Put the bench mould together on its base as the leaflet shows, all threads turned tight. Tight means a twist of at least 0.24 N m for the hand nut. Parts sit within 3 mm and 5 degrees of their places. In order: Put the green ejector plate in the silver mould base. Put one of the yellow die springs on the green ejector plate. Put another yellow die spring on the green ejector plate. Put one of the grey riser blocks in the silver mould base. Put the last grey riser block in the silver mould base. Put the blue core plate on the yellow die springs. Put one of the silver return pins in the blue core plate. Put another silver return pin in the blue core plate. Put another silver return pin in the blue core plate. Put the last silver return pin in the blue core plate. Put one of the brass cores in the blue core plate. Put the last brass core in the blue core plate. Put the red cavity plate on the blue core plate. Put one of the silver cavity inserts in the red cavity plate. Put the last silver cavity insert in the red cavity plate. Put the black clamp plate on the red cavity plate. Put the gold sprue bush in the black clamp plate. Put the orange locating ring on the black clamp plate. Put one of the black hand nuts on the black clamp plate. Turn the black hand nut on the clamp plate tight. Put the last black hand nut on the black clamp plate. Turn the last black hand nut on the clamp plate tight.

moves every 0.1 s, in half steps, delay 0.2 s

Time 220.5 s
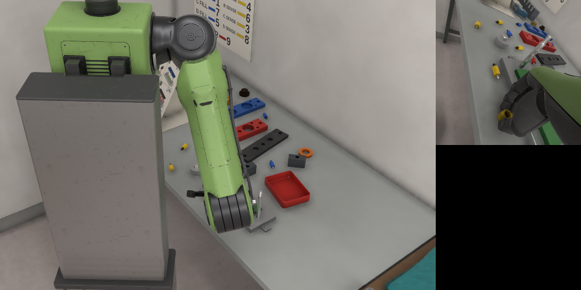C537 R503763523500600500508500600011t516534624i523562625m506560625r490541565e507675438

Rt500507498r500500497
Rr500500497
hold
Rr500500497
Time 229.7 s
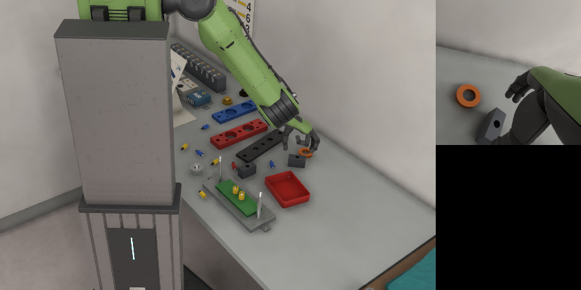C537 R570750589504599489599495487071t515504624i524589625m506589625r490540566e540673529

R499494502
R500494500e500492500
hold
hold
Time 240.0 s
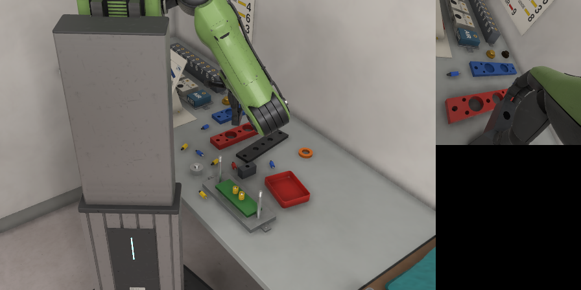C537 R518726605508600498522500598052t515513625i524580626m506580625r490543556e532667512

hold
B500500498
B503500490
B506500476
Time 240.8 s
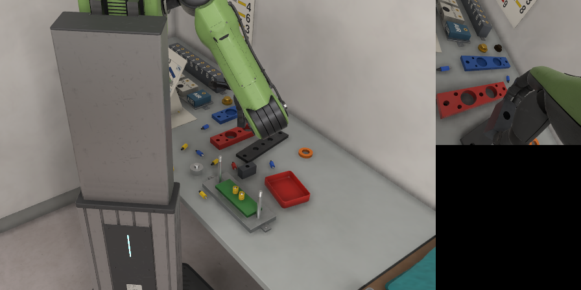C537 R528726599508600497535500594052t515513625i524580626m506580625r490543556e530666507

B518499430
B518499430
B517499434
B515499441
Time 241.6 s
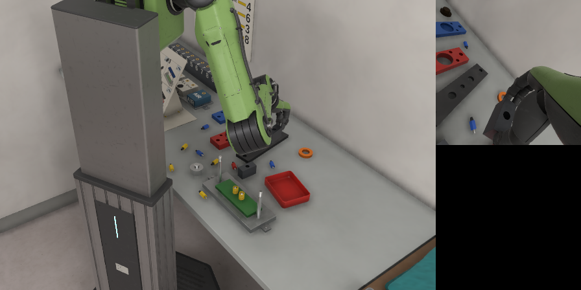C537 R549726579506600494564500577052t515513625i524580626m506580625r490543556e518666491

R496496502 B490500486
R496496500 B477500470
R495496493 B466501453
B459502440
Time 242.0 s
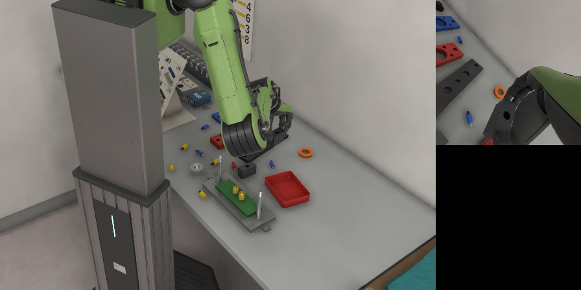C537 R547727569506600493569501572052t515513625i524580626m506580625r490543556e512667484

R496496491 B454503434
B454503437
B458502443
B467501455
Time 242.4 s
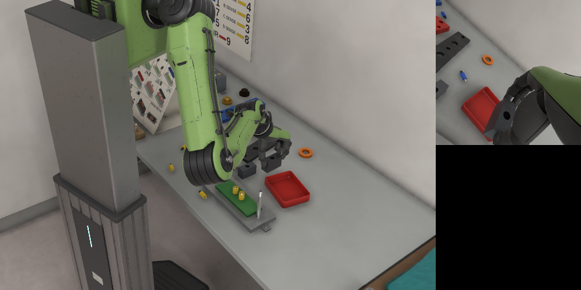C537 R539726535505600493580500560052t515513625i524580626m506580625r490543556e489666457

B478501470
R503498507 B490500486
R504500509
hold
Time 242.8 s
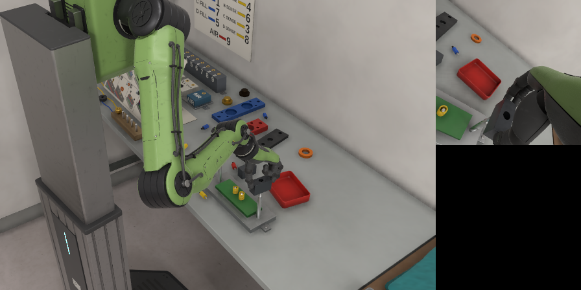C537 R532726517504600493586500551052t515513625i524580626m506580625r490543556e474666444

hold
hold
hold
hold
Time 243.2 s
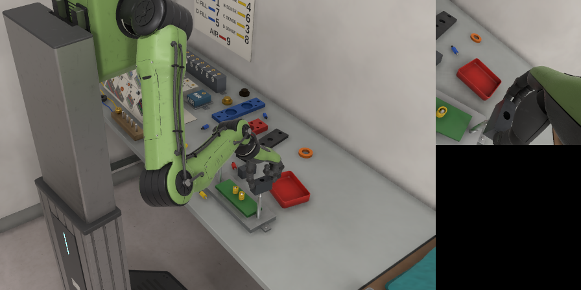C537 R533726519504600492586500552052t515513625i524580626m506580625r490543556e475667445

hold
hold
hold
hold
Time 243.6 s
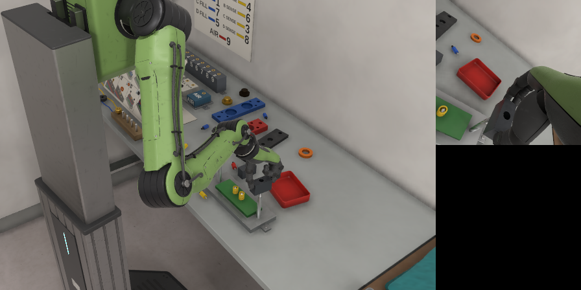C537 R533726519504600492586500552052t515513625i524580626m506580625r490543556e475667445

R497496499
R500496500
hold
hold
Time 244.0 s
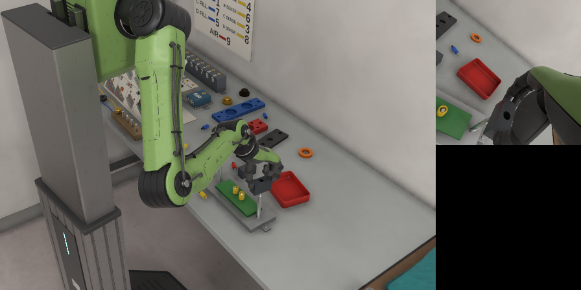C537 R533726518504600492586500552052t515513625i524580626m506580625r490543556e475666445

R498496501
hold
hold
R501504506503504501500
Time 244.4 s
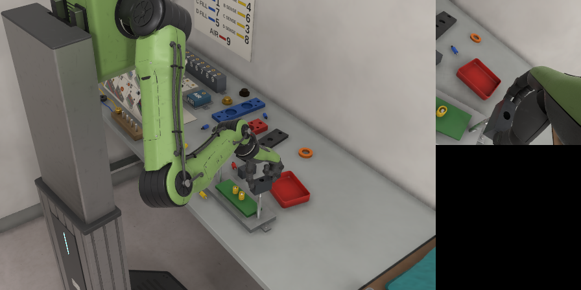C537 R533726519504600492586500552052t515513625i524580626m506580625r490543556e475666445

R502510510504508503500
R500510509504506503500
R500508504
R499512503
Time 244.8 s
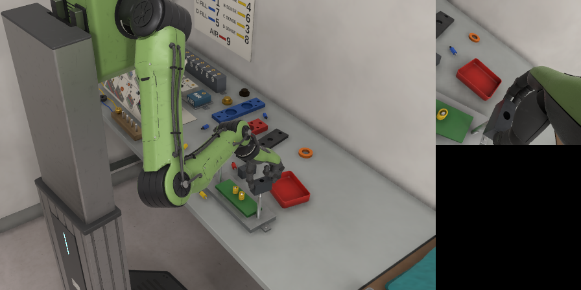C537 R533728520502600494588501548052t515513625i524580626m506580625r490543556e473669447

R498518501500498500500
R500528500500496500500
R500540500500496500500
R498548501500496500500
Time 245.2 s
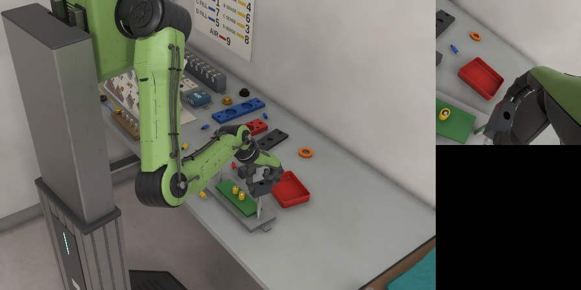C537 R533734520502600494587501550052t515513625i524580626m506580625r490543556e472670449

R498550501500496500500
R498550501500496500500
R498550501500496500500
R498548501
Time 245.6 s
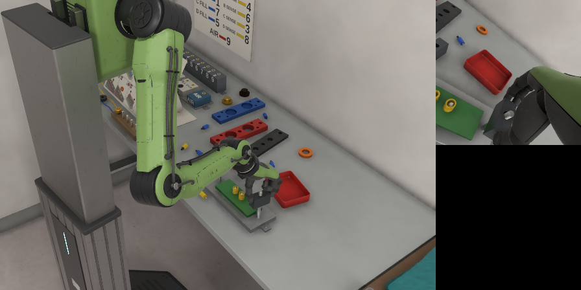C537 R533746520502600494585501553052t515513625i524580626m506580625r490543556e468674454

R498542501500498500500
R498528501499496498500
R498514501498494496500
R499506503496492497500
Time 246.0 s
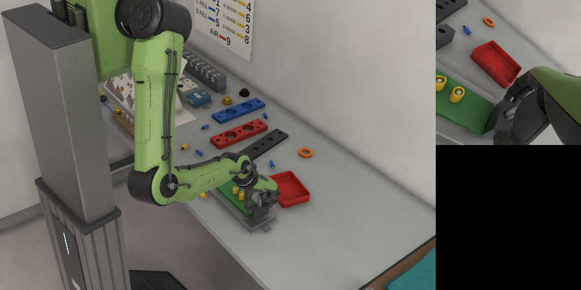C537 R533753520502600494584501554052t514513625i524580626m506580625r490543556e466677458

R499502503496492497500
R499498503496494497500
R498498501
R498498501500500500500
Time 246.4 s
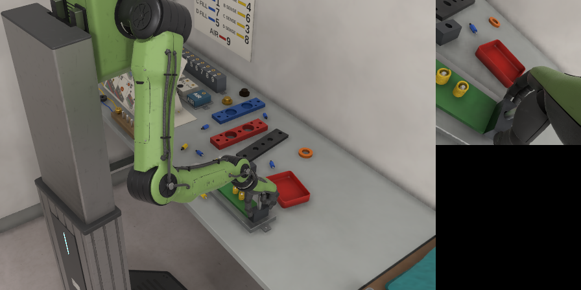C537 R533755520505600492581501559052t514513625i524580626m506580625r490543556e466677459

hold
R498500501t501523496i499489498m501489497
Rt500508500i500496500m500496500
Rt500499500i500501500m500501500
Rt500498500i500502500m499502500
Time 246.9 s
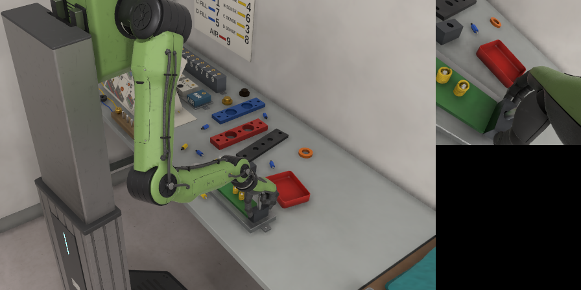C537 R533755520505600492581500559054t514512625i524580626m506581626r490543556e466677459

Rt500497500i500504500m500503500
Rt500497500i500504500m500504500
R500500500t501494500i500506500m500506500r500498504
Rt501496500i500504500m500504500r500497506
R500498500t501498500r500497507
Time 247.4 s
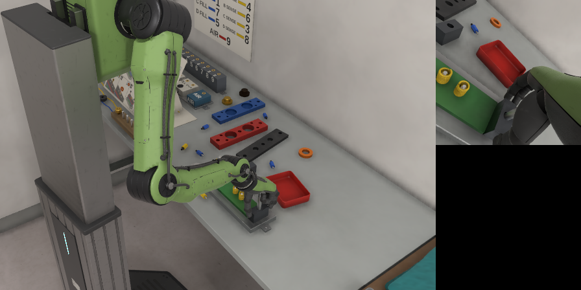C537 R533755520505600492581501559061t514508625i524585626m506584626r490543556e466677459

R500488500r500499506
R499474498500502500500t500501500
R499460498
R500452500500502500500
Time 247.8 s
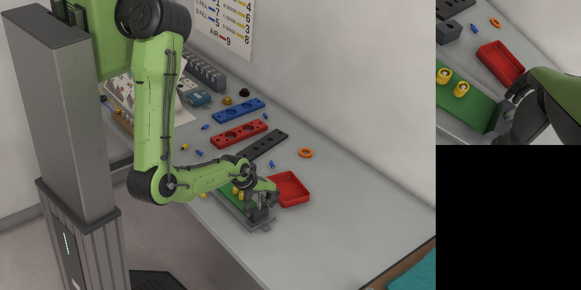C537 R533752520505600492581501558067t515505625i524588626m506587626r490540565e466676458

R500444500500504500500r500500501
R500440500500504500500
R498446501498504501500
R500458500498504501500
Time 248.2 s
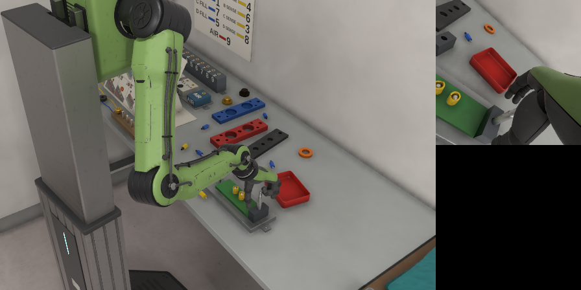C537 R533740520505600492583500557067t515506625i524588626m506587626r490540566e469673452

R501476502
hold
hold
hold
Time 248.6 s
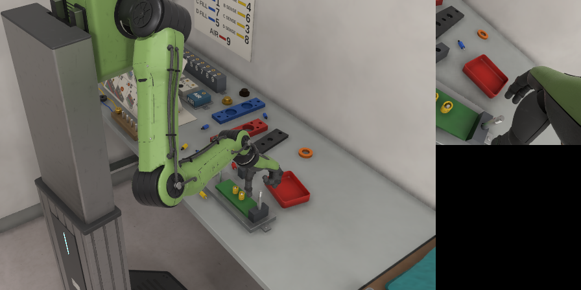C537 R533734520505600491584501555067t515506625i524588626m506587626r490540566e471671450

R500500500
hold
R502500499
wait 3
B501500504
B503500516
B506500533
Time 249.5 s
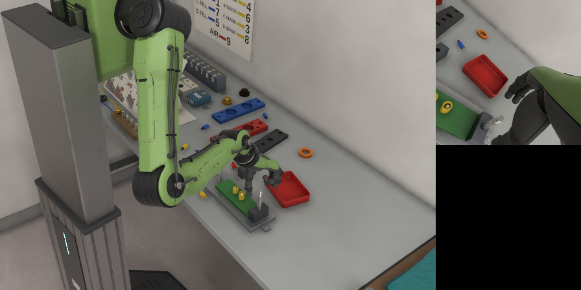C537 R533734521505600491583501556067t515506625i524588626m506587626r490540566e471671451

R502500504500500500500 B509500549
B511501560
B512501567
R499500503 B512501569
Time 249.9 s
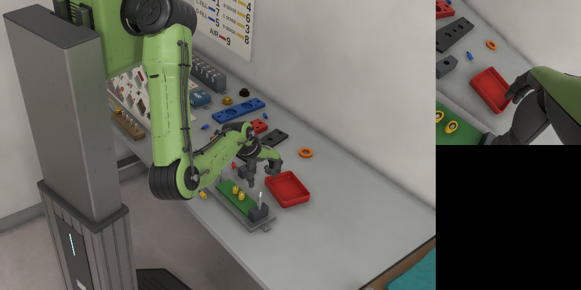C537 R535734537506600492575501566067t515506625i524588626m506587626r490540566e482671459

B512501565
B511501557
B508500545
B505500530
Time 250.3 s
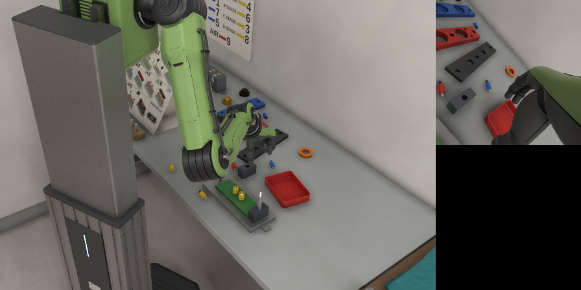C537 R533734562507600493561501579067t515506625i524588626m506587626r490540566e497671475

B503500513
R500498496
R500500496
hold
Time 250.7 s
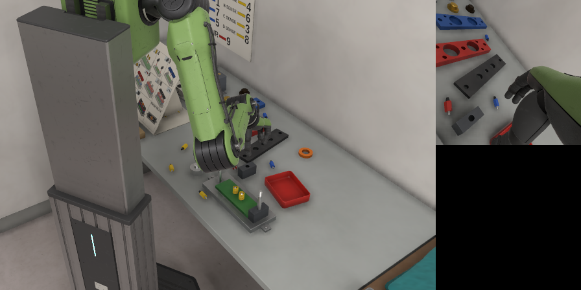C537 R532734569508600494557501582067t515506625i524588626m506587626r490540566e500671480

hold
hold
R498498502504506504500t500498500i500502500m500502500
R496498504508512508500
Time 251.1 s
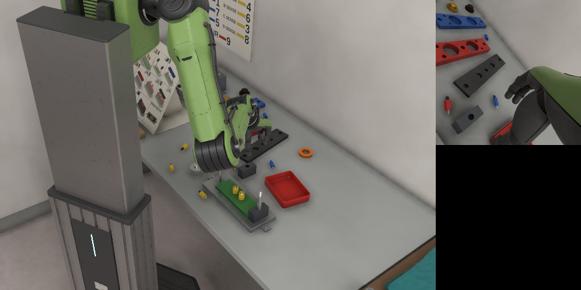C537 R532734568507600494557501582067t515506625i524588626m506587626r490540566e500671480

R496500506511516509500
R494506508513520511500
R495510510517522515500
R495514512517522515500
